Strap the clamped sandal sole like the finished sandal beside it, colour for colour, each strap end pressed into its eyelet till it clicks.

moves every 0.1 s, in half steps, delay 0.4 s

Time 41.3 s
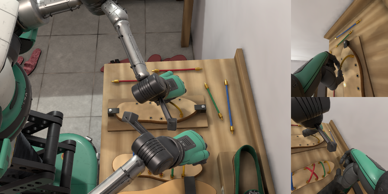C557 R516700334500600500580500560008t517531606i518563607m506544574r490540566l479539559e429658270 L506721391475593526416492447000t518463606i520448608m507456571r490460563l479461556e458663441

Lm500500497r500499498l500499499
L500498500500502500500l500499499
L502498500498506500500r500499499
L504498500494512498500
L506498500488522498500
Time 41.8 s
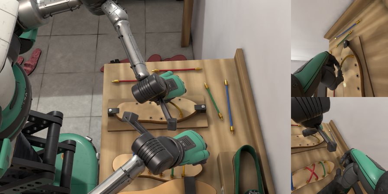C557 R516700334500600500580500560008t517531606i518563607m506544574r490540566l479539559e429658270 L506721391475593526416492447000t517463607i519448608m507456567r490459560l479460554e458663441

L510498500482528498500
L512498502480532498500
L514498502480534496500e490500554
L512498500480536496500e488504556
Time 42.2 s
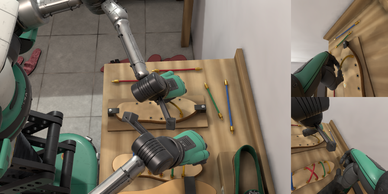C557 R516700334500600500580500560008t517531606i518563607m506544574r490540566l479539559e429658270 L507721391478594524411491455000t517463607i519448608m507456566r490458559l478459554e458663444

L512498500480534496500e488510554
L514496502478534498500e486514556
L514498504478534498500e486516552
L514498502478534496500
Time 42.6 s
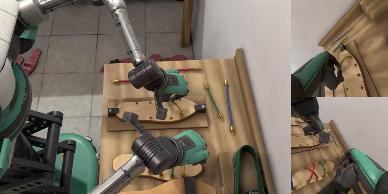C557 R516701334500600500580500560008t517531606i518563607m506544574r490540566l479539559e429658270 L510721391484598516403488478000t517463607i519448608m507456566r490458559l478459554e456664455

L514498502480534496500
L514500504480534498500
L514498504480532498500
L512498502484526498500
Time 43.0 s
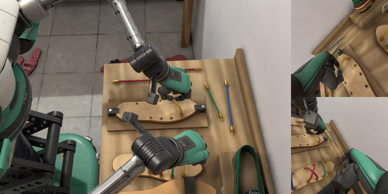C557 R516700334500600500580500560008t517531606i518563607m506544574r490540566l479539559e429658270 L513721391488599506401488500000t517463607i519448608m507456566r490458559l478459554e453667465

L508498502488518498500
L504500500494510498500
hold
hold
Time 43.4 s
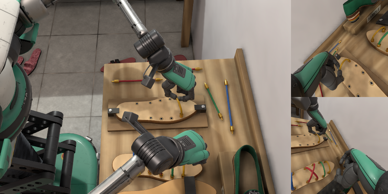C557 R516700334500600500580500560008t517531606i518563607m506544574r490540566l479539559e429658270 L516721391490599494404492526000t517463607i519448608m507456566r490458559l478459554e451672473

hold
hold
hold
hold
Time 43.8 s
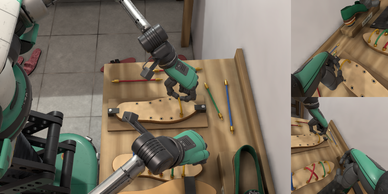C557 R516700334500600500580500560008t517531606i518563607m506544574r490540566l479539559e429658270 L517721391491599492405494531000t517463607i519448608m507456566r490458559l478459554e450673474

L502500500500496506500
L504500500500494510500
L504502498500496508500
L502504498
L500506500
L500506502498500500500
L498504504488496500500
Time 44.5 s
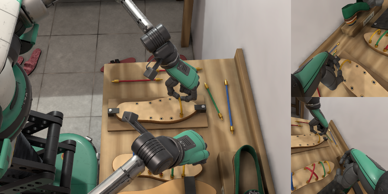C557 R516700334500600500580500560008t517531606i518563607m506544574r490540566l479539559e429658270 L517721391486599491405489528000t517463607i519448608m507456566r490458559l478459554e451673472

L498502506476490498500e484512530
L500500510470488496500
L500500512468488496500t501494498m500499499r499499499l500500499
L500502510468488498500t501494497i501506496m500499498r499499498
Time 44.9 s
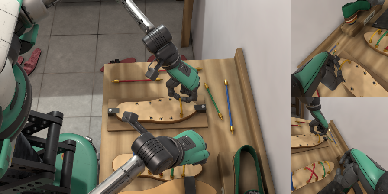C557 R516700334500600500580500560008t517531606i518563607m506544574r490540566l479539559e429658270 L517722391486598486404490527000t517463607i519448608m507456566r490458559l478459554e451674473

L500502510468488498500t501493497i501507496l500499498
L498504510468488498500m500500498r500499498
L498504510470488496500t501492496i502508495
L500502508480492498500
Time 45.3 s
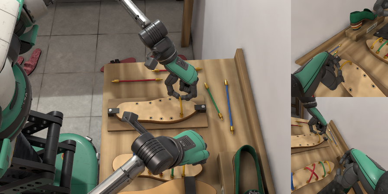C557 R515700334500600500580500560008t517531606i518563607m506544574r490540566l479539559e429658270 L517722392491594467402498521000t517463607i519448608m507455565r490458558l478459553e446678481

L500502504r500500499
hold
hold
L500502500
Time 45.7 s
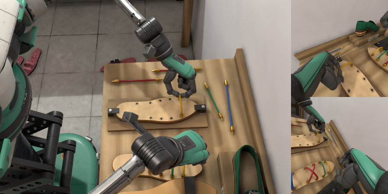C557 R515700334500600500580500560008t517531606i518563607m506544574r490540566l479539559e429658270 L517722393496586449401503514000t517463606i519448608m507455563r490457557l478458551e441682487

hold
hold
L502502502
L504504504
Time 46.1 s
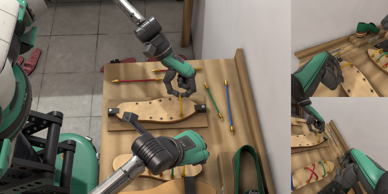C557 R516700334500600500580500560008t517531606i518563607m506544574r490540566l479539559e429658270 L517722393496586449401503514000t517463606i519448608m507455563r490457556l478458551e441682487

L504508504
L502514502
L500518502
L502520502
L502522502
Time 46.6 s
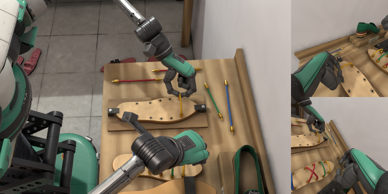C557 R515700334500600500580500560008t517531606i518563607m506544574r490540566l479539559e429658270 L518722393496586449401503514000t517463606i519448608m507455563r490457556l478458551e441683487

L502526500e500502500
L502530500e500502500
L502530500
hold
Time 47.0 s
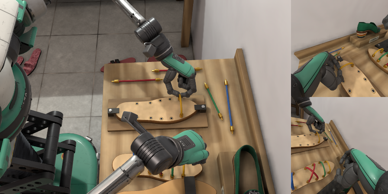C557 R515700334500600500580500560008t517531606i518563607m506544574r490540566l479539559e429658270 L518723393496586449401504514000t518463606i519448607m507455563r490457556l478458551e441683487

L500526502
hold
hold
L502514502t500493499i501506498r500500501
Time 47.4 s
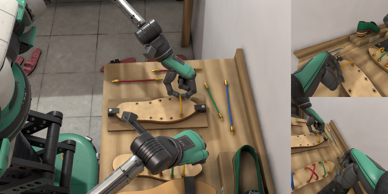C557 R515700334500600500580500560008t517531606i518563607m506544574r490540566l479539559e429658270 L518724393497586449401504514000t518463605i519448607m507455563r490457556l478458551e441683487

L502502502t500499500i500498500m500501504r500501504l500501501
L502498502t500506502i499489501m500500506r500502508l501501504
L500496500t500509501i498487500m500502508r500501505l501502505
Lt499509502i498488501m499501507
L500494500t499505500i499495500m499500505r500500502
L500492504t500501500l500500502
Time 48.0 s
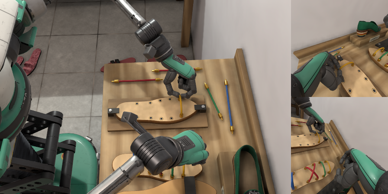C557 R515700334500600500580500560008t517531606i518563607m506544574r490540566l479539559e429658270 L518724393496586449401503514000t518463605i519447607m507456565r490458559l478459552e441683487

L502488510r500500502
L504484520r500500502l500500502
L506478526500498500500r500501501
L512480528506494500500r500501501
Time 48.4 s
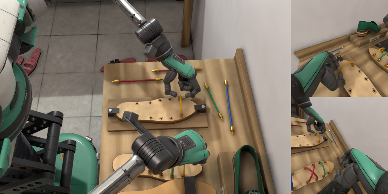C557 R516700334500600500580500560008t517531606i518563607m506544574r490540566l479539559e429658270 L518723394496586449401503514012t517472607i517434608m506457574r490459564l479460557e441682487

L520486522514488502500l500501501
L536496520528480504500
L548504520538472506500
L558506522546466506500e548458434
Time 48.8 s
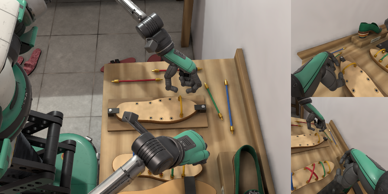C557 R516700334500600500580500560008t517531606i518563607m506544574r490540566l479539559e429658270 L519720398496586449401503513012t518472607i517434608m506457574r490459566l478460559e439681489

L560508524548462504500l501500500
L556512522544466504500
L548522518536472504500
L536534514524480502500
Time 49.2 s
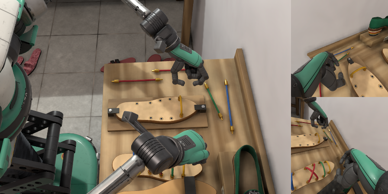C557 R516700334500600500580500560008t517531606i518563607m506544574r490540566l479539559e429658270 L528720404500596471400498495012t518472607i517434608m506457574r490460566l478461560e446676480

L524542510516488500500
L514538508510494500500
L508526504506496500500
L504512502
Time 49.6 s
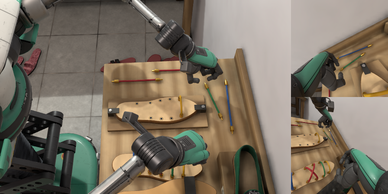C557 R516700334500600500580500560008t517531606i518563607m506544574r490540566l479539559e429658270 L538724408500600495403499475012t518472607i517434608m506457574r490460566l479461560e454672466

hold
hold
hold
hold
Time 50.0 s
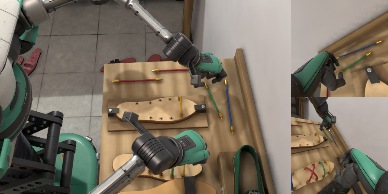C557 R516700334500600500580500560008t517531606i518563607m506544574r490540566l479539559e429658270 L540729410500600500404500471012t518472607i517434608m506457574r490460566l479461560e456674463

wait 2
L498502500
L496506500
L496510502
L496510502
L496512502
L498512500
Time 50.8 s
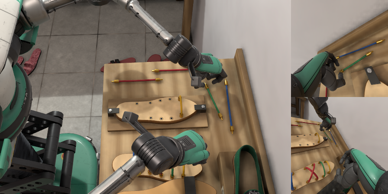C557 R516700334500600500580500560008t517531606i518563607m506544574r490540566l479539559e429658270 L540730410500600500404500471012t518472607i517434608m506457574r490460566l479461560e456675464

L498512500e500498500
L500510500
L500508500
L500506500
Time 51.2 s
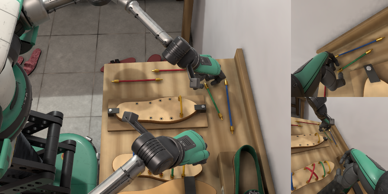C557 R516700334500600500580500560008t517531606i518563607m506544574r490540566l479539559e429658270 L539733410500600500404500471012t518472607i517434608m506457574r490460566l479461560e456676464

L498506500
L498508500
L500498500i500501501
L500498500
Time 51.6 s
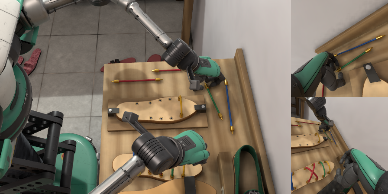C557 R516700334500600500580500560008t517531606i518563607m506544574r490540566l479539559e429659270 L539734410500600500404500471012t518472606i517434607m506457574r490460566l479461560e456676464

hold
hold
hold
hold
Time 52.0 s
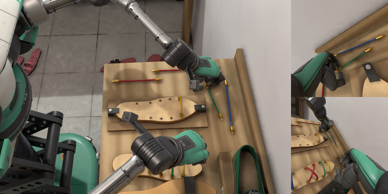C557 R516700334500600500580500560008t517531606i518563607m506544574r490540566l479539559e429659270 L539734410500600500404500471011t518472606i518435608m506457574r490460566l479461560e456676464

L498502498t500495500i501505500
hold
Li501505500
Lt500498500i500505500
Li500505500
Lt500498500i500505500
